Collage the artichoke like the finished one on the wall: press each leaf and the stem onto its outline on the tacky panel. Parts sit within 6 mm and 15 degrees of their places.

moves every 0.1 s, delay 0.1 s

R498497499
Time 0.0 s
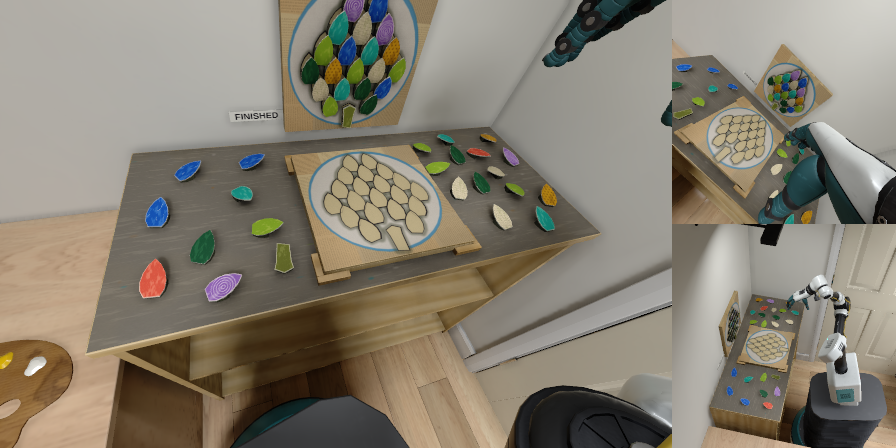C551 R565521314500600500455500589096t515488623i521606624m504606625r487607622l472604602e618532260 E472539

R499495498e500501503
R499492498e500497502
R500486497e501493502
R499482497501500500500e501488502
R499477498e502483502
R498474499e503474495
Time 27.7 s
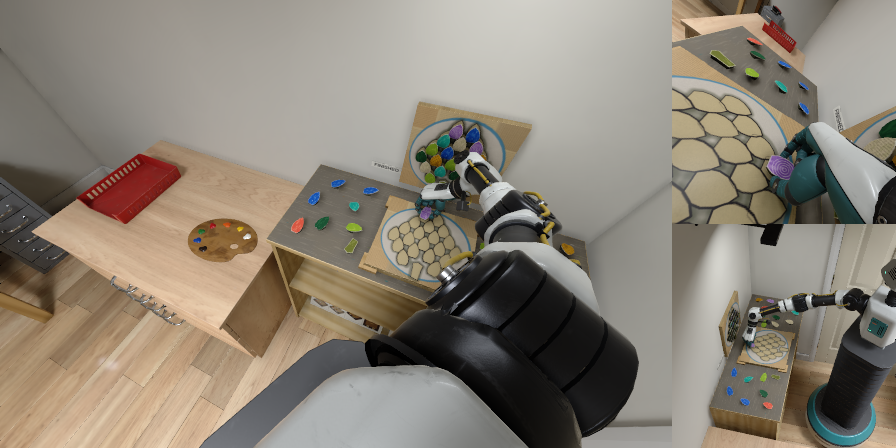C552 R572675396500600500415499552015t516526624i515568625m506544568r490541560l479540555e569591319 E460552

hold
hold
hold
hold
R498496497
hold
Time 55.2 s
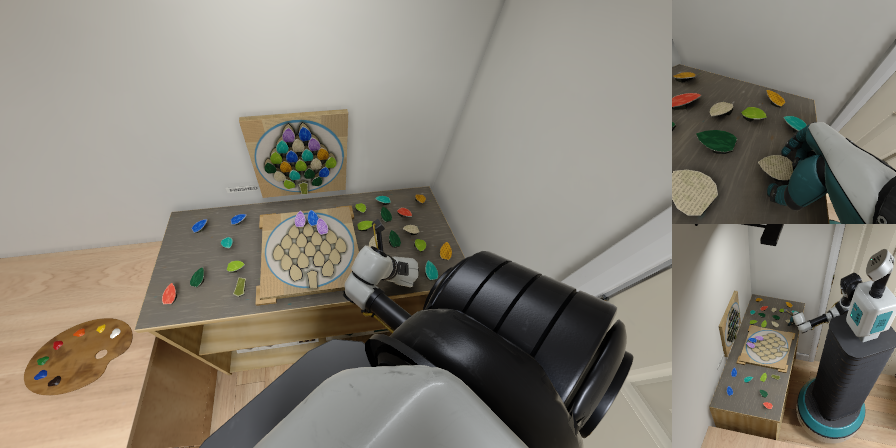C552 R543681347500593538600502495029t515516625i515577626m506543574r491540566l479539559e557627262 E460552

hold
Rt500506500i499495500
hold
Rt500506500i500495500
Rt500505500i500494500
Ri500493500
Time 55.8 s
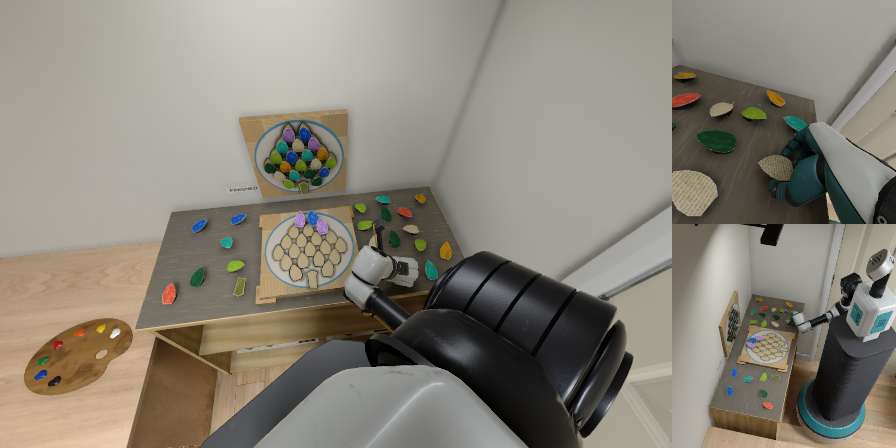C552 R543681347500593538600502495021t515523625i515575626m506543574r491540566l479539559e557627262 E460552

Rt500501499i500497499
Rt500506498i500492498m500500498r500500499l500500499
Ri500493499m501500497r500500497l500500497
R498494500i500494499
R498485500m500500497r500500497
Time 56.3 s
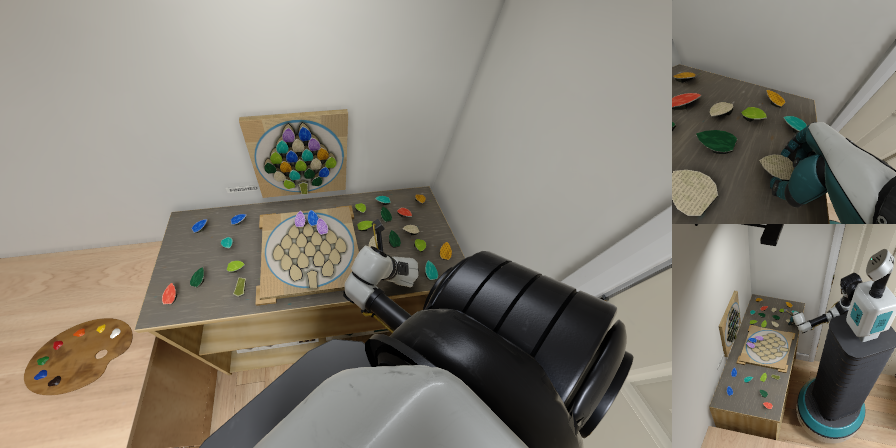C552 R543681347500593538600502495017t515525624i515572625m507543572r491540563l479539557e557627262 E460552

R495473502t500503500i500496499m500500497r499500497l500501498
R488463505500501500500r499501498
R474463512t500504500m500501498
R459471520500502500500i501497500
R446483526500503500500
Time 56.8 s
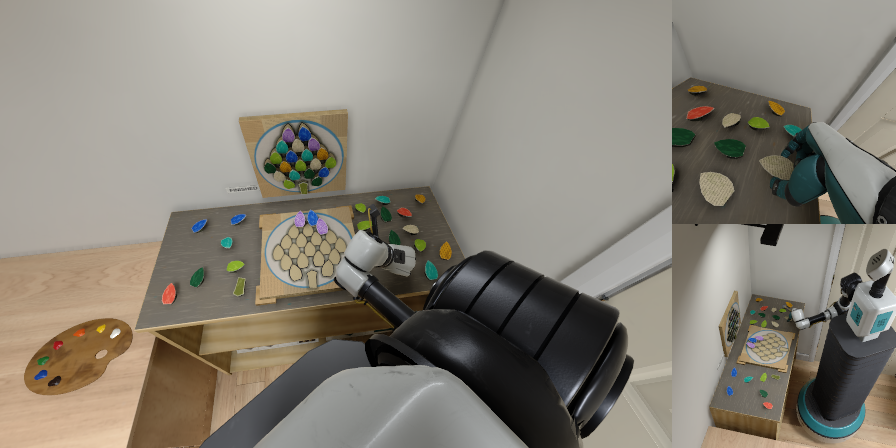C552 R534667351500593538600503494017t515525624i515571625m506544568r490541561l478540555e550629267 E460552

R440492528
R437497529500503500500t500504499i500495499
R439499528
R439498529500503500500
R439498528500503500500
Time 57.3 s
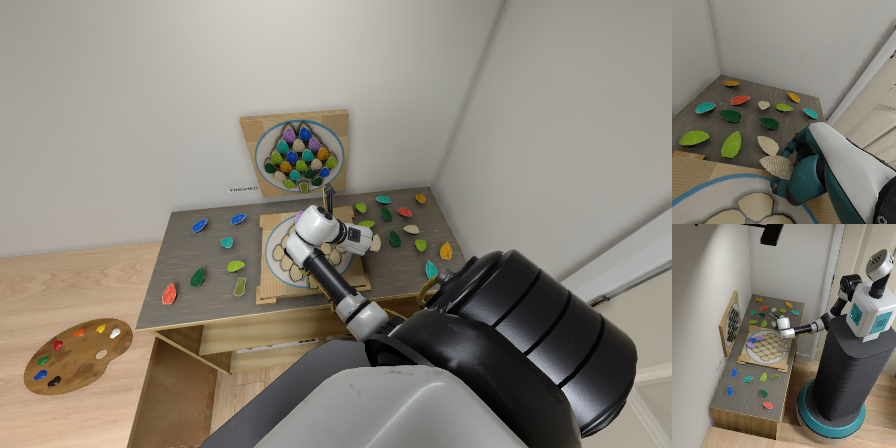C552 R506665365502593537599502489016t515526624i515571625m506544568r490541561l478540555e517630280 E460552

R438499529
R438501528500502500500
R443503526500502500500
R452505522500502500500
R465507515
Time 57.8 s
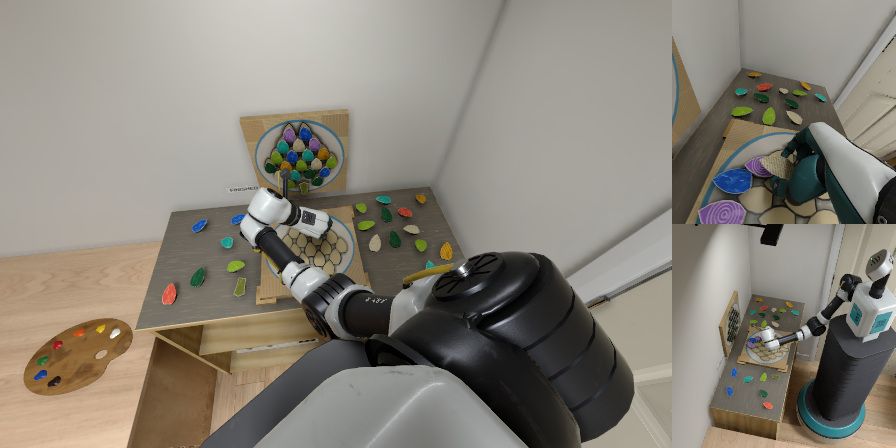C552 R478667378504593537599502485016t515526624i515570625m506544568r490541561l478540555e492616296 E460552

R481506507500501501500
R493504501
R499501499
hold
hold
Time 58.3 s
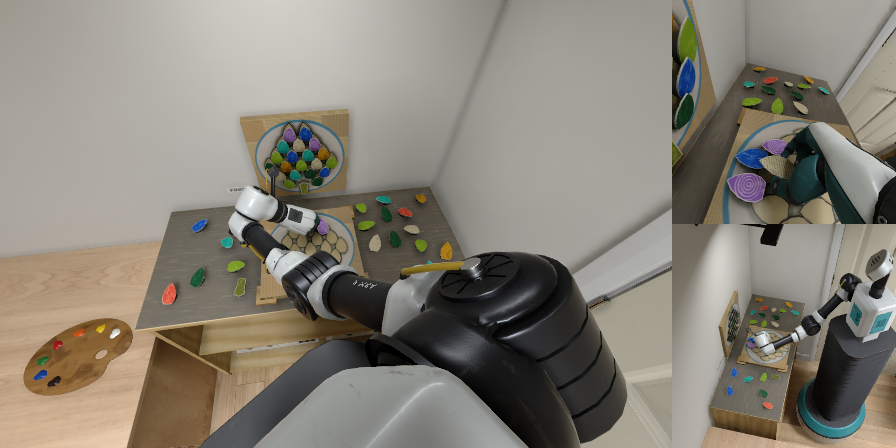C552 R473669381504593537599503484015t515527624i515570625m506544568r490541561l478540555e487611300 E460552

hold
hold
hold
R501498498
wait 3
R500506499501499500500
R499514500
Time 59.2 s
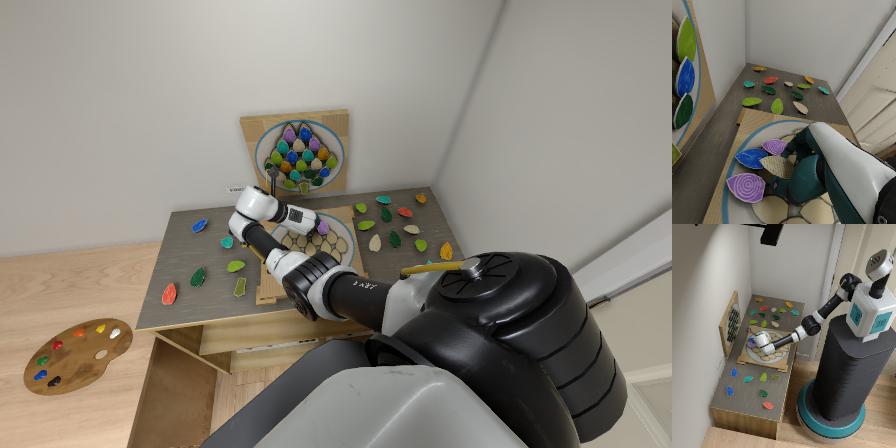C552 R473670381503593537599503484015t515527624i515570625m506544568r490541561l478540555e487611300 E460552

R500517500
R499513500500499500500
R500508498
hold
hold
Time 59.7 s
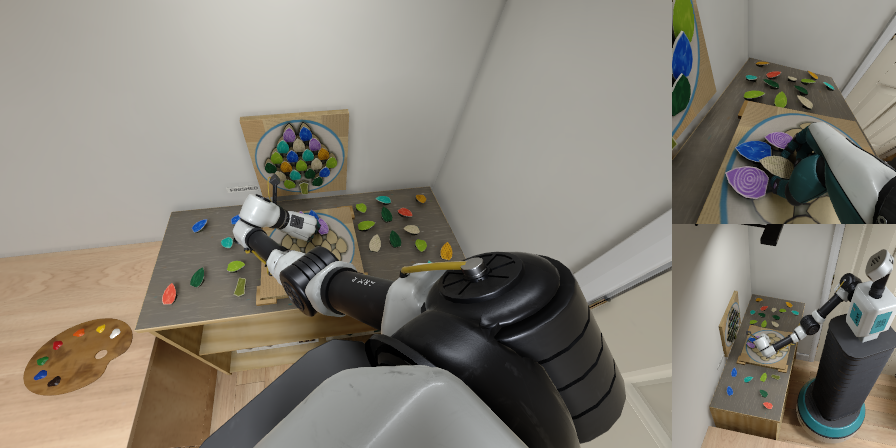C552 R473676381503593537599502486015t515527624i515570625m506544568r490541561l478540555e486609302 E460552

hold
hold
R500498499t500502500i501498500
R500497499t500501500i500501500
R499494498t500498500i500502500
R500491497t500495500i500504500
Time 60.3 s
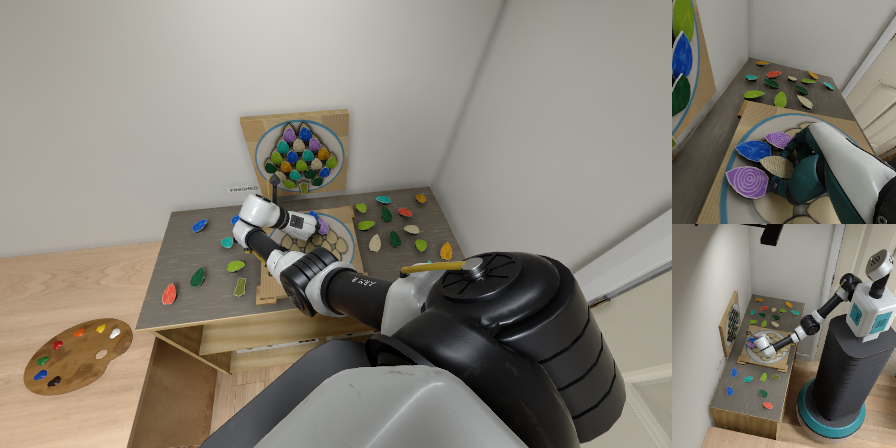C552 R473675381503593537599502486016t515526624i515571625m506544568r490541561l478540555e487609301 E460552

R500488497t500495500i500504500
R501485499t500495500m500500501r500500501
R506481503501496500500t500496500i500501500m500500503r500500502l500500502
R514478508501491500500m500499505r500499503l501499503
R529482515500482500500r500499503
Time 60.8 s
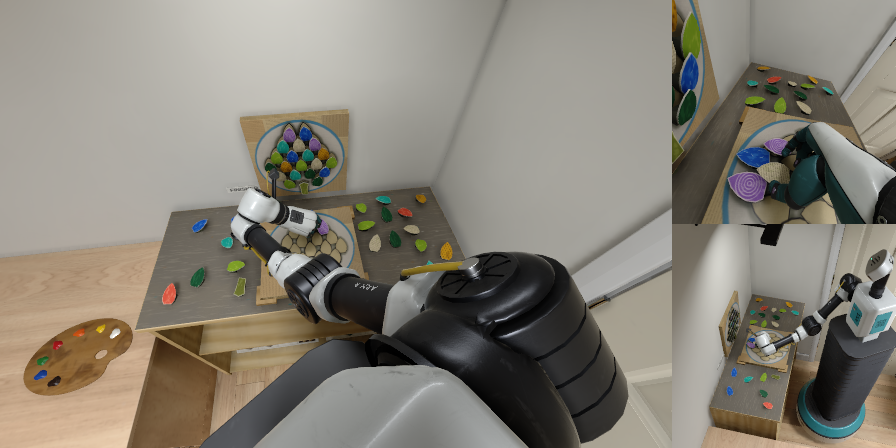C552 R476669382501593538600503491025t515519624i515575625m506544571r490541563l478540557e491614298 E460552

R541486521500475500500t500499500m500500503r500500502l501499502
R551493526500470500500r500500502
R552496528501468500500l500500501
R552498529501467499500i500501500l500500501
R551498528501467499500
